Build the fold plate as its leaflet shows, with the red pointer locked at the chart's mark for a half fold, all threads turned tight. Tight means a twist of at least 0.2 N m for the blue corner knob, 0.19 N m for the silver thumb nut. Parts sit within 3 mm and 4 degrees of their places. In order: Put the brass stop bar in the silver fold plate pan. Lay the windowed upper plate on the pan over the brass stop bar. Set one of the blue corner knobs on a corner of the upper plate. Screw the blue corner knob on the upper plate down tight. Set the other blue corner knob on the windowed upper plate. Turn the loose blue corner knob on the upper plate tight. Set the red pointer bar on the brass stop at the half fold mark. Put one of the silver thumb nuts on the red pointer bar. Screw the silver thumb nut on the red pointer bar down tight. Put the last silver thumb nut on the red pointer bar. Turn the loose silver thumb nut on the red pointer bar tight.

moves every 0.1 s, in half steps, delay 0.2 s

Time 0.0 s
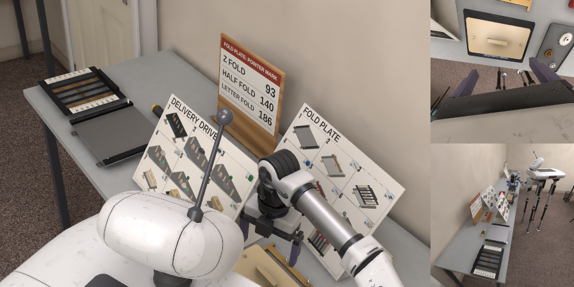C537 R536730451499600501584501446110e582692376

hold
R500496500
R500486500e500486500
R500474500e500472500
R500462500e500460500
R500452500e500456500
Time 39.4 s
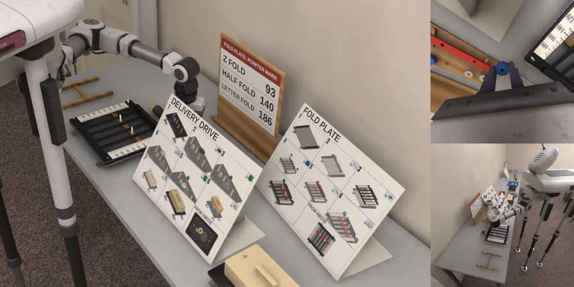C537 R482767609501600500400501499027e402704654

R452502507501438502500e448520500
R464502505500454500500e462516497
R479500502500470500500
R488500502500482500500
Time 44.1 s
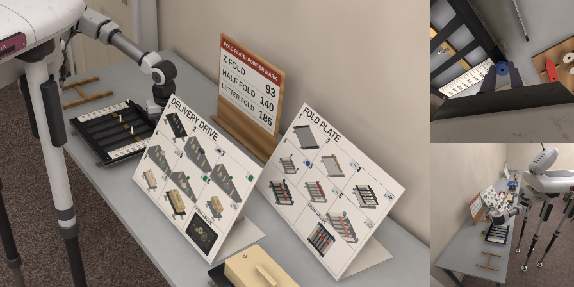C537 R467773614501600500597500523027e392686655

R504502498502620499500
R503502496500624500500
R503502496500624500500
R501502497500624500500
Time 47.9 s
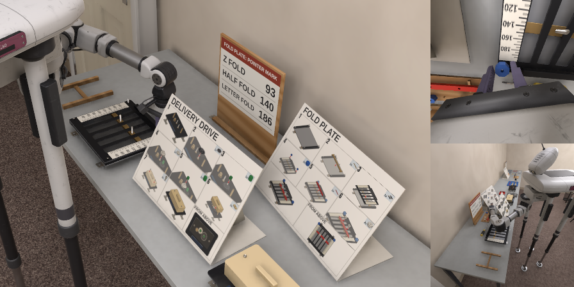C537 R468774614501600500414501551035e388702655

R499502498500384500500
R500500500500388500465
R500500500500418500500
R500500500500452500500
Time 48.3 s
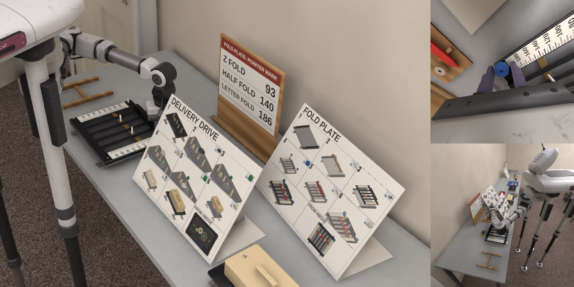C537 R468775614501600500408500460035e385711653

R500500500500480500500
hold
hold
hold
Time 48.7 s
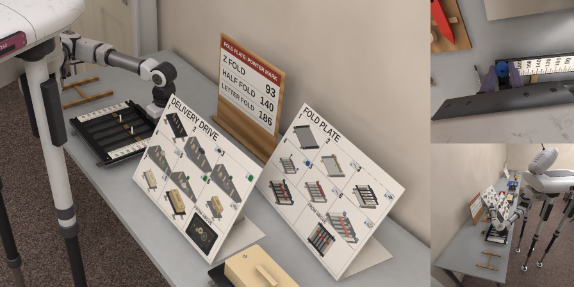C537 R468775614501600500425500433027e385713653

hold
R500500500500548500500
R500500500500594500500
R500500500501614502500
R500500500501616502500
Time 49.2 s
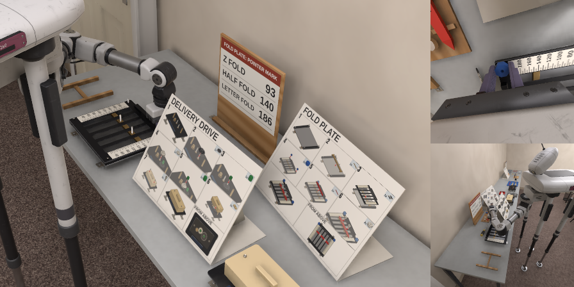C537 R468775614501600499413500451027e385712653

R500500500500616500500
R498500501500616500500
R498500501500618500500
R500500500503612501500e506476503
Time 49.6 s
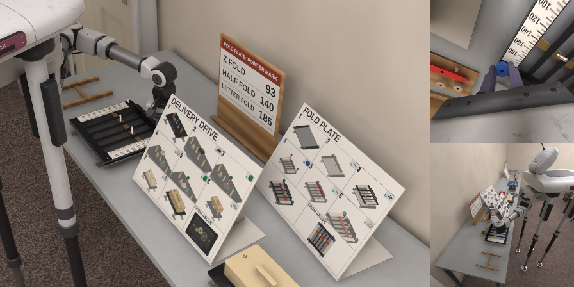C537 R468775614501600499405501532027e387704655

R500500500502586499500
R498500501500556500500
R498500501501542502500
R498500501503538501500
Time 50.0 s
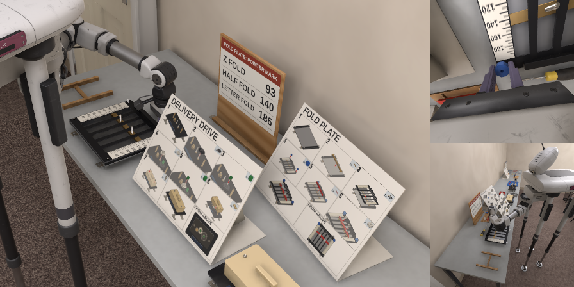C537 R468775614501600499448501586027e388699655

R498500501502538499500
R498500501502544499500
R498500501503570501500
R500500500503598501500
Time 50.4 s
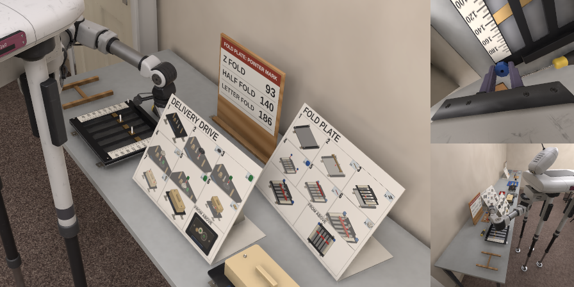C537 R468775614501600499474501597027e389697656

R498500501502612499500
R498500501502616499500
R498500501502616499500
R500500500502616499500
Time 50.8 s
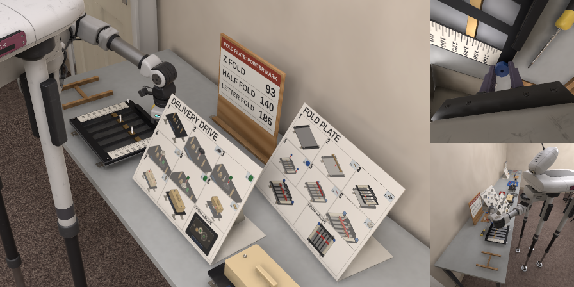C537 R468775614501600499542500591027e390692656

R501500502502616499500
R501500502502618499500e506484499
R501500502502618499500
R501500502502616499500
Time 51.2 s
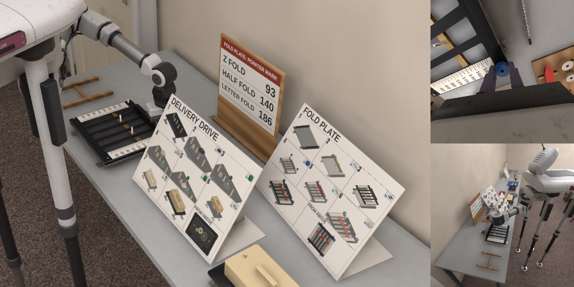C537 R468775614501600499596500529027e392686656

R501500502502616499500
R501500502502616499500
R501500502502616499500
R501500502502616499500
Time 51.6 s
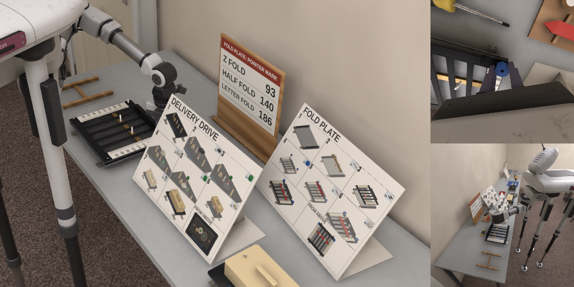C537 R467775614500600499585499447027e393683655

R501500502500616500500
R503500501500612500510
R503500501502582499508
R503500501499548498500
